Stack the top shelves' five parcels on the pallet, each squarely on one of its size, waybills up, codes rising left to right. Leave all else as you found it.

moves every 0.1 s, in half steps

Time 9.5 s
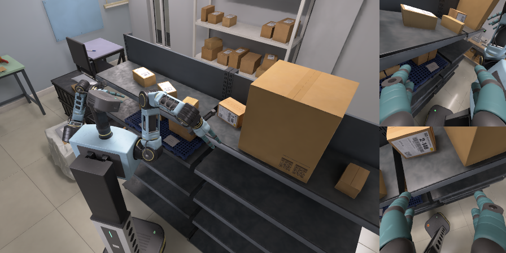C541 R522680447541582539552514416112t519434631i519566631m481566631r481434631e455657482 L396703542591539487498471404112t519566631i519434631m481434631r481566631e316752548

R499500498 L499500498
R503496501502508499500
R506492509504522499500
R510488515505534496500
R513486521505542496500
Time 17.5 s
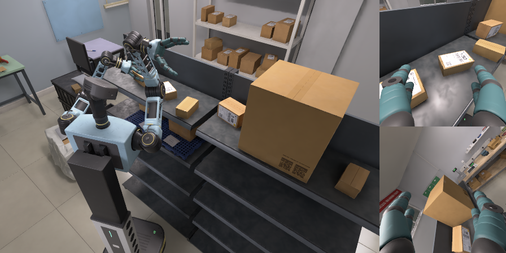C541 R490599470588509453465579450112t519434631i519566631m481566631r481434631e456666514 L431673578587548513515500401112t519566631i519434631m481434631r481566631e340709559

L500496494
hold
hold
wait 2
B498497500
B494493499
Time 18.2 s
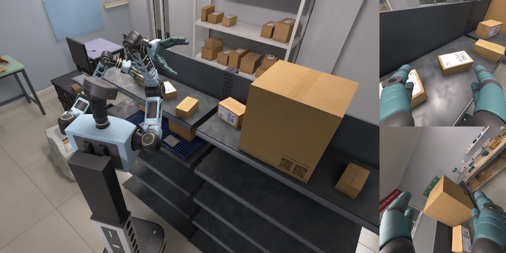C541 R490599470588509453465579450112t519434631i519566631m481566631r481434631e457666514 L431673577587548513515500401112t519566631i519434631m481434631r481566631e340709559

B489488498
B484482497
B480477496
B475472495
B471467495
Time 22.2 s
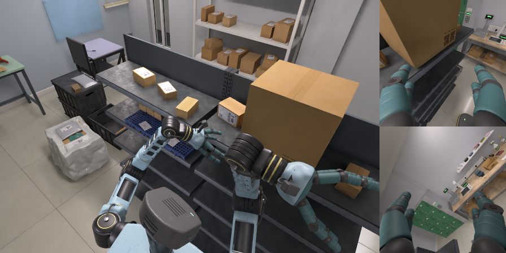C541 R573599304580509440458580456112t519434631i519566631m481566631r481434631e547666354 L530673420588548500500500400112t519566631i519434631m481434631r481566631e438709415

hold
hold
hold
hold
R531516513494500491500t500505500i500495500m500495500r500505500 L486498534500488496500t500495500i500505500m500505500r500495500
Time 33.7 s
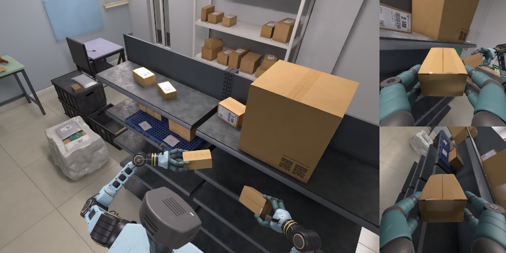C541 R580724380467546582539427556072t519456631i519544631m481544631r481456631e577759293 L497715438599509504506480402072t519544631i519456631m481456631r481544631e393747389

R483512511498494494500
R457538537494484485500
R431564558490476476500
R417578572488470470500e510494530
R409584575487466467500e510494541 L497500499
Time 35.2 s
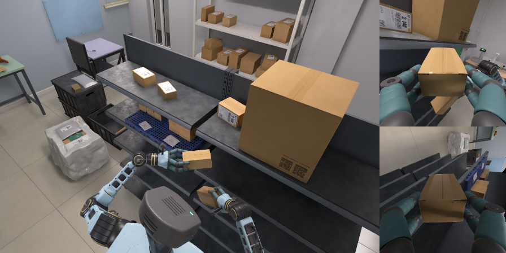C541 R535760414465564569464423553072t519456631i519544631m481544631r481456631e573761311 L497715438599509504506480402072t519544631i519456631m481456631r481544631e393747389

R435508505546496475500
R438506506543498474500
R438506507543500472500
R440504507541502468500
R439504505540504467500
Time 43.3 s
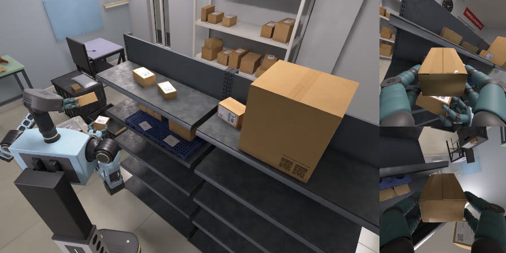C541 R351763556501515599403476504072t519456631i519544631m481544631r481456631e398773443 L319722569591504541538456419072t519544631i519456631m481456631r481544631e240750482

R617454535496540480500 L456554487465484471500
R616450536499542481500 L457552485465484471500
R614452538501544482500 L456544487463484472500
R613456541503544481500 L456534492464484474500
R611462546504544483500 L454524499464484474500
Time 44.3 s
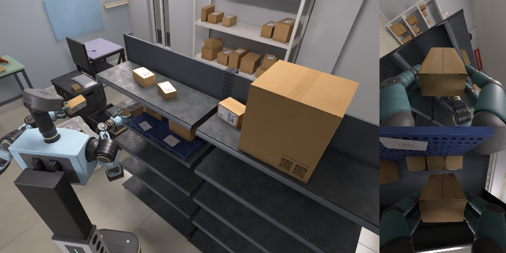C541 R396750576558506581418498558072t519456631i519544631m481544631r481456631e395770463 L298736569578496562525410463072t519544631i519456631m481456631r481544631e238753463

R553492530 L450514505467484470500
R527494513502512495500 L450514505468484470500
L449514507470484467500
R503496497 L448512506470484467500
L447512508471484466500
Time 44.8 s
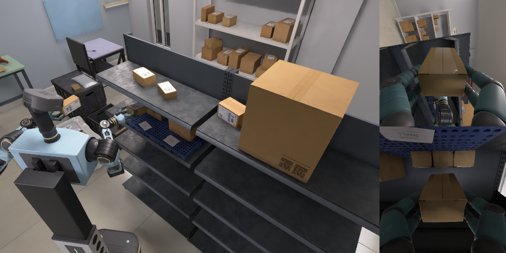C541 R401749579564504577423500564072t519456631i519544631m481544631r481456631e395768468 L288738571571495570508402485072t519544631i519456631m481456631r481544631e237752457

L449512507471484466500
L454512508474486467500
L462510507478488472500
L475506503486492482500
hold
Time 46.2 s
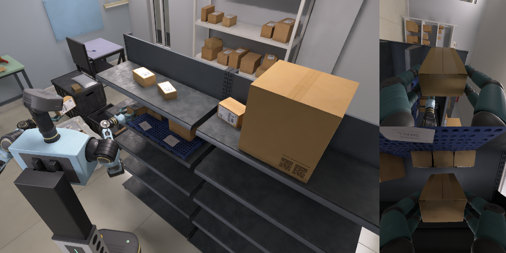C541 R402749579564504577423500564072t519456631i519544631m481544631r481456631e395768468 L278741574562494578487401503072t519544631i519456631m481456631r481544631e236752454

hold
R525500524
R548500554
R572502583
R583502594
R586506597
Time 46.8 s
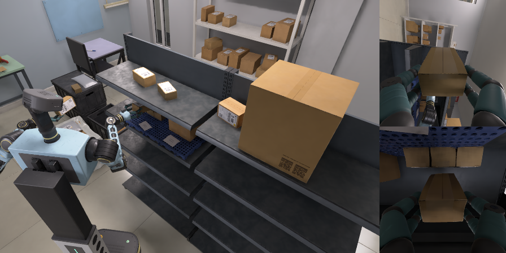C541 R409749588564503577423500564072t519456631i519544631m481544631r481456631e399764476 L278741574562494578487401503072t519544631i519456631m481456631r481544631e236752454

R582508592500500500500
R577512585 L500496496502500499500
R571514579
R560518564499500503500
R547522548497500503500
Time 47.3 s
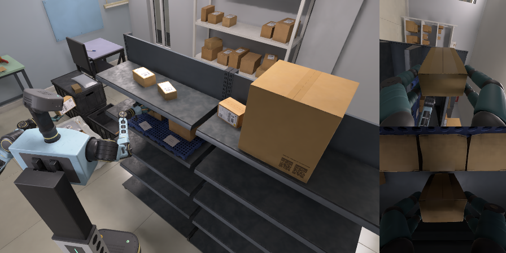C541 R425752607564503576424500564072t519456631i519544631m481544631r481456631e404754491 L278741574562494578487401503072t519544631i519456631m481456631r481544631e237752454

R531526529489500511500
R519528514483500516500 L502498495
R509528505478498520500
R505530502478498520500t500507500i500488500m500488500r500512500
R505524502483498516500t500502500i500496500m500496500r500504500
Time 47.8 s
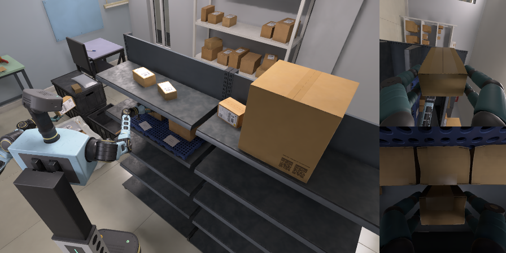C541 R429758612563516576423500564072t518456631i519544631m481544631r481456631e404749495 L278741573562494578486401503072t519544631i519456631m481456631r481544631e237752454

R505516502488500509500t500499500i500501500m500501500r500499500
Rt500497500i500503500m500503500r500497500
R503498497t500495500i500505500m500505500r500495500
Rt500490500i500510500m500510500r500490500
Rt500490499i500510499m500508500r500492500
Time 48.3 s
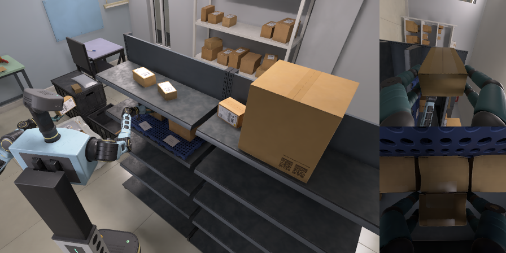C541 R430760613563522575423500564083t518450631i519549631m481549631r481451631e403749495 L278741574562494578487401503072t519544631i519456631m481456631r481544631e237752454

Rt500495499i500506499m500505500r500495500
Ri500502500
Rt500502500i500499500
hold
hold
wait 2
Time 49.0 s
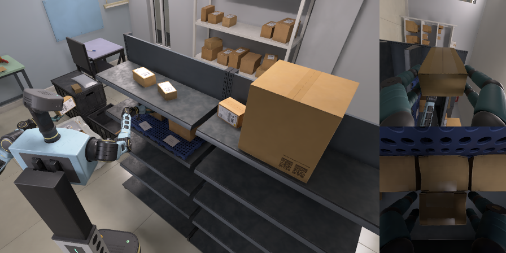C541 R430760613563523575423500564092t518446631i519554631m481554631r481446631e403749495 L278741574562494578487401503072t519544631i519456631m481456631r481544631e237752454

R480496471 L521518504490502491500
R459494445501498502500t500495500i500505500m500505500r500495500 L540542514482504481500
R438488421503492503500 L558562522472504473500
R433480413509484505500 L564570526468504468500
R438474415514474509500 L569576526465504467500
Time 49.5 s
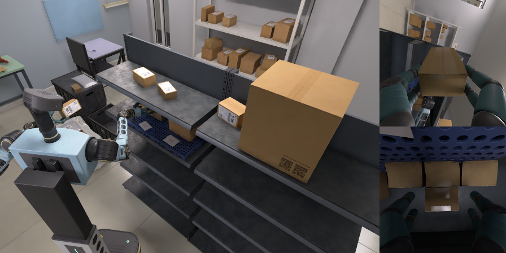C541 R421759603559523577421498561101t518441631i519558631m481558631r481442631e400758485 L285750577563496577474405516072t519544631i519456631m481456631r481544631e238754458

R445470423518468512500 L569578528462504465500
R452468433519462514500 L569576528462504465500
R454466439517460517500 L565574528462504465500
R455466441518458519500 L557564524463504467500
R455466441516458519500 L545550521463502467500
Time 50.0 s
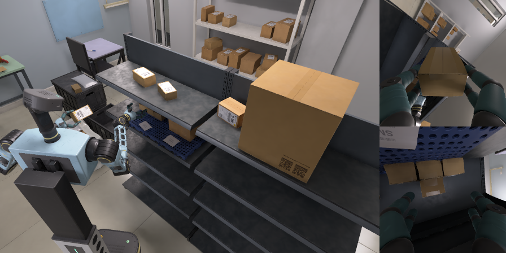C541 R411753591539518590410485541102t518441631i519559631m481559631r481441631e404768468 L297764583565500576455419538072t519544631i519456631m481456631r481544631e244758467

R455466441514458520500 L530530516462502465500
R453464441513458521500 L515512511464500465500
R453464441513456521500 L500492506466500464500
R453466441511456522500 L486476501466500464500
R455468442510456524500 L473460498468500463500
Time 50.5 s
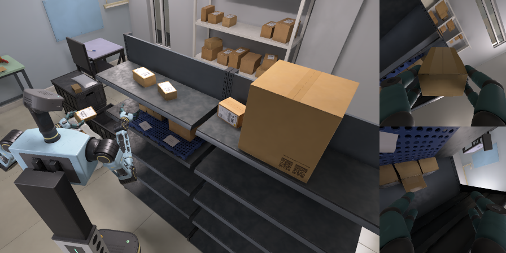C541 R401746580508513599406469512102t518441631i519559631m481559631r481441631e416771457 L302769586566503575438445556072t519544631i519456631m481456631r481544631e243756472

R456468444508456525500 L464448495468500463500
R456468444505456524500 L462444491468500463500
R456466444505456524500 L464448491467500461500
R456466444503456525500 L470454490469500461500
R459468445501456523500 L477462492471498460500
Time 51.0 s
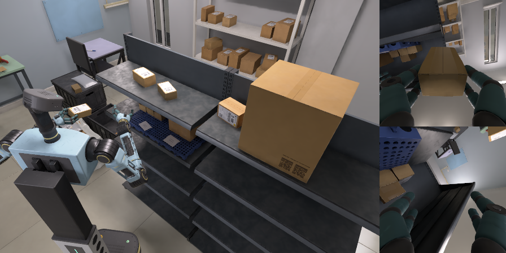C541 R389739568474506596414452480102t518441631i519559631m481559631r481441631e432767450 L294759585567503575427481566072t519544631i519456631m481456631r481544631e234746472

R460470449498458522500 L486472491472498462500
R464472454496462527500 L492480490471498460500
R476480467479474556500 L498488490471498460500
R486488482459488585500 L502494488471498460500
R494494491443496609500 L504498490471498460500
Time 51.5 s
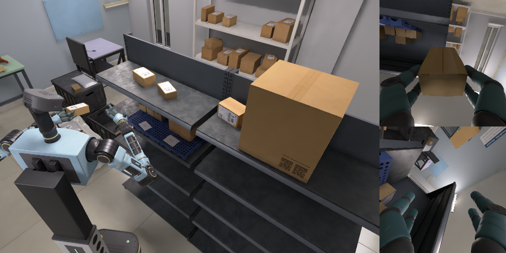C541 R382734560452502588439427469102t518441631i519559631m481559631r481441631e442761449 L292755584566500575426517565072t519544631i519456631m481456631r481544631e231744470

R500494496438500613500 L506498489471498460500
R517484489447498593500 L506500489471498460500
R535468484460494566500 L508500488473498459500
R549452478468490545500 L510500487473500459500
R559444474472488537500 L510498487473500459500
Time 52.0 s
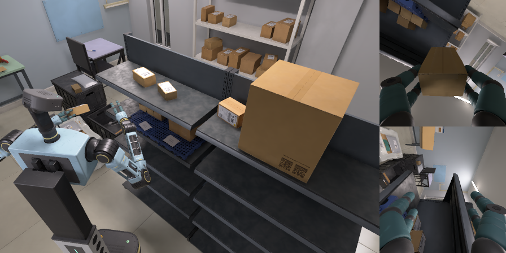C541 R385731558449503586492400499102t518441631i519559631m481559631r481441631e436765447 L292755582565498576433547558072t519544631i519456631m481456631r481544631e231744469

R560438472471488535500e540476510 L510498487473500459500
R558440472472490533500e532478511 L508500488474500461500
R539456480479492523500 L505500491480500471500
L502498495490500485500
R507492495
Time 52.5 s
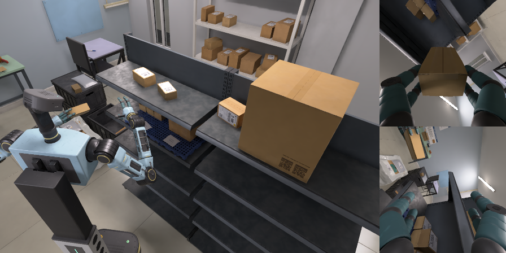C541 R395720553441507581515403519102t518441631i519559631m481559631r481441631e443761449 L294755581564495577449573546072t519544631i519456631m481456631r481544631e232745468

hold
hold
hold
R520474490489500511500 L503498492492500486500
R540450482478498522500 L504500490483500473500
R562424477471496531500 L506500489474500463500
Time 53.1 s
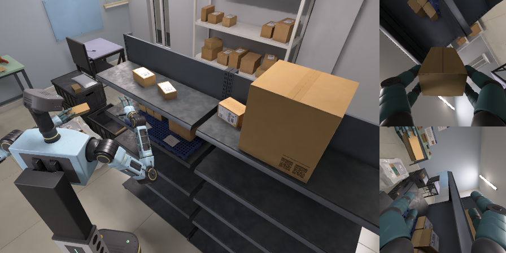C541 R398717553441508580519405524102t518441631i519559631m481559631r481441631e444760450 L294755580563494577454577543072t519544631i519456631m481456631r481544631e232745467

R574414475468498534500 L508500488473500459500
R582406474468500534500 L508500488473502459500
R585400475468502534500 L508500488473502459500
R587394476468504534500 L508500488473502459500
R587392476468506534500 L506500489472502457500
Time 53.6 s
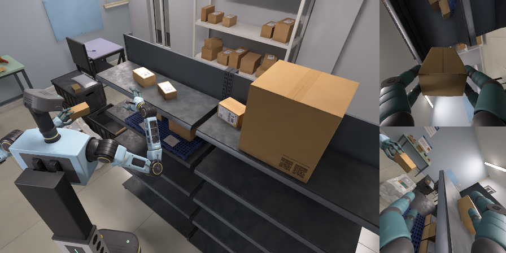C541 R412700548438511578538418542102t518441631i519559631m481559631r481441631e453750456 L296755579562492578476593528072t519544631i519456631m481456631r481544631e232746466

R592396476468508534500 L506500489474502457500
R597406478468510534500 L506500489474502457500
R600420481468512532500 L508500488475502458500
R604436484467514530500 L508500488475504458500
R605456488465518527500 L506500489475504458500
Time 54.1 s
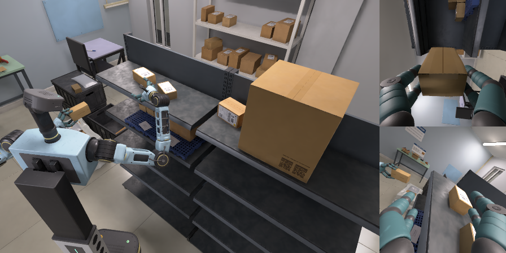C541 R432681545440515578559442556102t518441631i519559631m481559631r481441631e463735459 L297756577560489579506599509072t519544631i519456631m481456631r481544631e233748464

R607474492465520525500 L506500489474504457500
R605492494462522524500 L504500490474504457500
R605506499463522521500 L506500489474504457500
R605516499463524519500 L506500489475504458500
R604522501463526519500 L506500489475504458500
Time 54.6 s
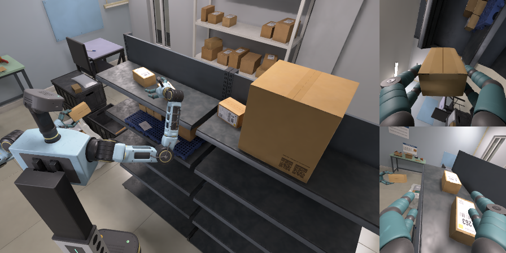C541 R456678544448527581576471559102t518441631i519559631m481559631r481441631e468724456 L299756575559486580538592488072t519544631i519456631m481456631r481544631e234748463

R604524501463528521500 L504500488475504458500
R602522502465528520500 L504500488477506458500
R593520501468526517500 L504500488477506458500
R580518500474522515500 L506500489476506456500
R551512499482516509500 L506500489476506456500
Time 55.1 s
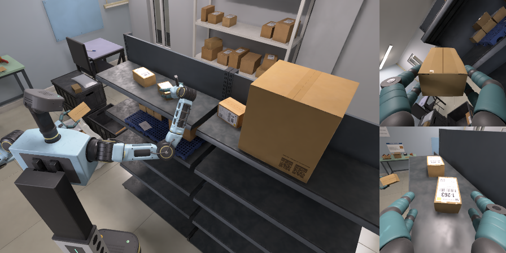C541 R477683544457540581588496548102t518441631i519559631m481559631r481441631e471714454 L300756573557483580562573471072t519544631i519456631m481456631r481544631e234749462

R525506498 L506500489476506456500
L504500490477508458500
L504500488477508458500
L504502488477508458500
L504502490476508456500
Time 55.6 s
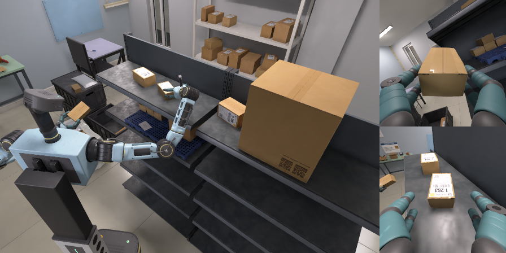C541 R481684545459542581589500545102t518441631i519559631m481559631r481441631e471713454 L301757571556480581579544457072t519544631i519456631m481456631r481544631e234749462

L504500490476508456500
L504500490477508458500
L504500490478508461500
L503500490482506466500
L501498493489504478500
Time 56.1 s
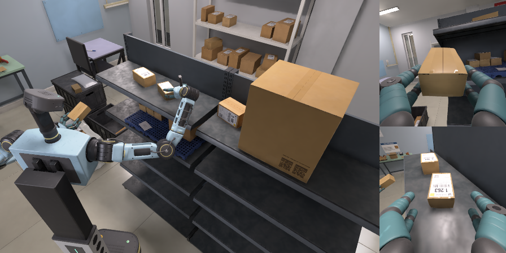C541 R481684545459542581589500545102t518441631i519559631m481559631r481441631e471713454 L302757570554478581584512448072t519544631i519456631m481456631r481544631e234749462

L500498496496502489500
hold
hold
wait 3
R495498498 L497500497
R493498499 L495500498
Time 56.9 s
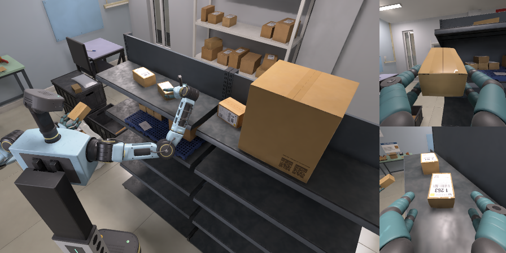C541 R481684545459542581589500545102t518441631i519559631m481559631r481441631e471713454 L303757569553477581584507447072t519544631i519456631m481456631r481544631e234749462

hold
hold
hold
hold
R485522517
R472546537
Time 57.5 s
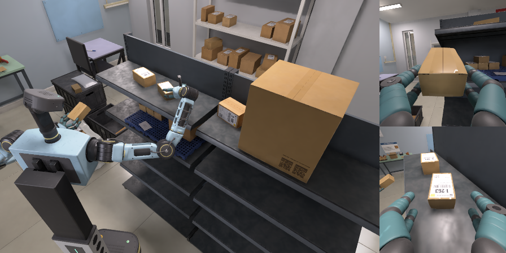C541 R479685546459542581589500545102t518441631i519559631m481559631r481441631e471713454 L302757569553477581584507447072t519544631i519456631m481456631r481544631e234749462

R462566556
R461570559
R468562549
R474548538t500507500i500493500m500493500r500507500
R485528521t500513500i500487500m500487500r500513500
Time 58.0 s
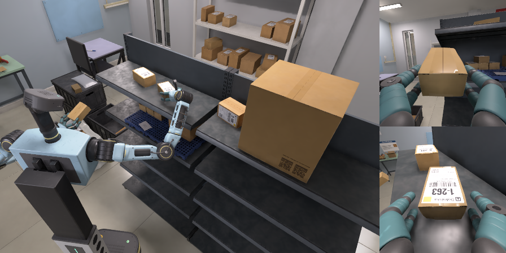C541 R473698557459542581589500545096t518444631i519556631m481556631r481444631e469721457 L302757570553477581584507447072t519544631i519456631m481456631r481544631e234749462

R491512510t500513500i500487500
Rt500513500i500487500m500488500r500512500
Rt500503500i500496500m500496500r500504500
Rt500506500i500490500m500490500r500510500
Rt500511500i500484500m500484500r500515500
Rt500513500i500481500m500482500r500517500
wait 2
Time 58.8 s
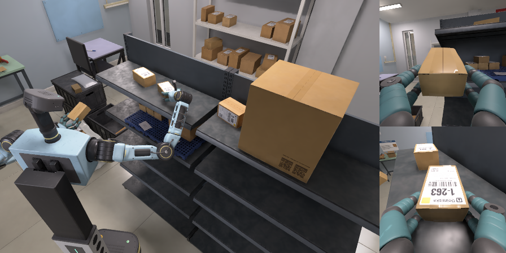C541 R472699558459542581589500545072t518456631i519544631m481544631r481456631e468722458 L302757569553477581584507447072t519544631i519456631m481456631r481544631e234749462

R494470491i500483499 L500498496505502513500
R487444484 L501496493512504525500
R457428478503498501500 L503496492517506536500
R422432473 L503496490521508541500
R387446472504498500500e505498481 L501498491522508543500
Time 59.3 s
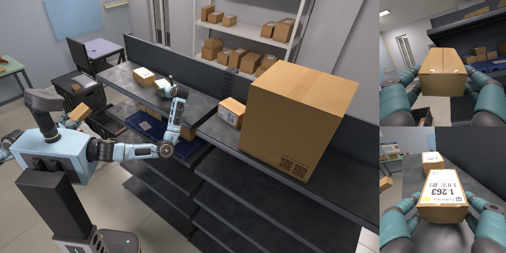C541 R467690556459542581589500545071t518457631i519544631m481544631r481456631e469719459 L303757569559481578580525446072t519544631i519456631m481456631r481544631e231745463

R368458471505498502500e504502479 L501498491524510544500
R358466473507496501500 L501498491526510543500
R356468474508496503500 L501496491525512542500
R356470474 L501498493527512541500
R356472474506496504500 L501496493527510541500
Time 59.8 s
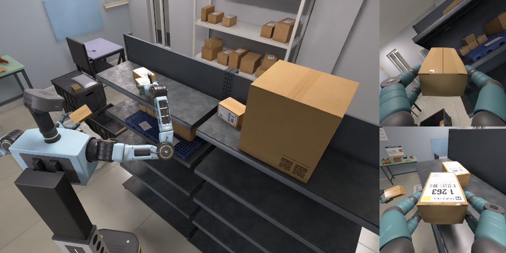C541 R437682551458538582589499546071t518457631i519544631m481544631r481456631e469719456 L304757567571488570561560448072t519544631i519456631m481456631r481544631e227738467

R354476474 L499492496529508540500
R352486475503498503500 L495488498529504540500
R353502477500502504500 L488482503529500540500
R357520482496506506500 L483476505529494540500
R363544486490510506500 L474468510526490539500
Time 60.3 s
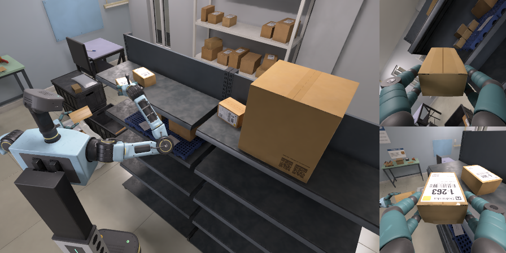C541 R407682547459538583590501544071t518457631i519544631m481544631r481456631e468716463 L302754568574495568539584463072t519544631i519456631m481456631r481544631e224732469

R369564490485514506500 L471462514526484539500
R379582495481520507500 L466458518524480538500
R389594497480522508500 L464456519524478538500
R399602500478526511500 L463456519522478539500
R408608500478528511500 L465458520522478539500
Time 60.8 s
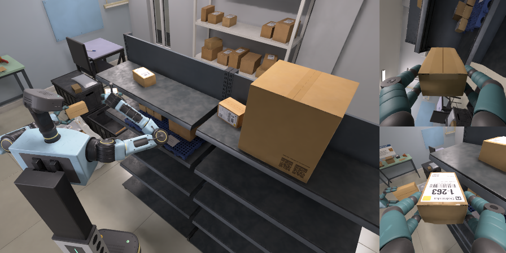C541 R386698548468546583595510531071t518457631i519544631m481544631r481456631e459719479 L296747572565502576520596480072t519544631i519456631m481456631r481544631e223730465

R425614506480534510500 L471464518523478540500
R448618510483540507500 L474470517523480540500
R486614519491546504500 L480476514521482541500
R522604523497548499500 L486482512521484541500
R557592529504548494500e487554484 L492488512522484543500
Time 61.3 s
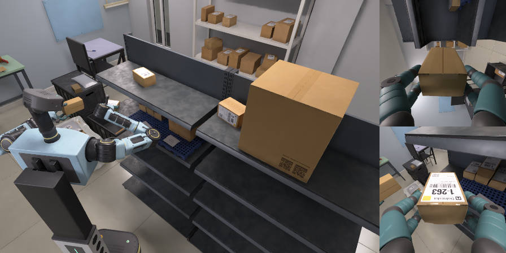C541 R378724552493554584599516498071t518457631i519544631m481544631r481456631e448728489 L290742577552508585490599497072t519544631i519456631m481456631r481544631e224732463

R581580530507548491500e490566470 L497492510522486543500
R597574532508548488500e485580458 L499496509520488546500
R604572534507550486500e478586455 L499498509518488545500
R605570536507550484500e471584454 L499500509519490546500
R605570536507550484500e462580455 L499500509518490545500
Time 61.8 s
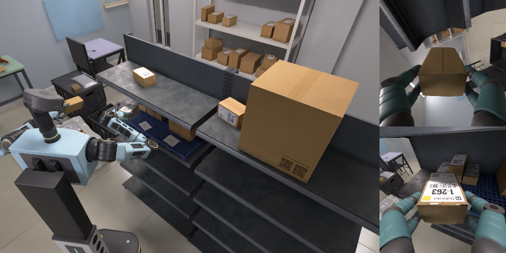C541 R397739559526549583593509466071t518457631i519544631m481544631r481456631e445743482 L289741580541511591458590508072t519544631i519456631m481456631r481544631e225736464

R605570536506550483500e455574458 L499500509516490545500
R604568534504550483500e448570463 L499500509514490546500
R598564530502546484500e445560470 L500498506513490542500
R585554524501540487500e448548478 L500498506510492537500
R558538516500526489500e462530487 L501498502508496525500
